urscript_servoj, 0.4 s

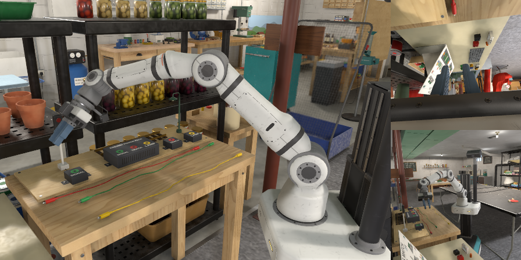R joints 15 44 63 46 55 102, 823 -61 204, 52 48 -71, -67 74 1, 22. Torso joints 421. Base. Camera 406 851 592, -1 -94 -35, -100 0 3
servoj([0.2533, 0.7620, 1.1064, 0.8104, 0.9586, 1.7798])
rq_move(203)
set_torso([0.421])
set_base([0.000, 0.000, 0.0000])

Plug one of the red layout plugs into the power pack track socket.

servoj([0.2533, 0.7588, 1.1083, 0.8096, 0.9593, 1.7801])
set_torso([0.404])
set_base([0.000, 0.000, 0.0001])
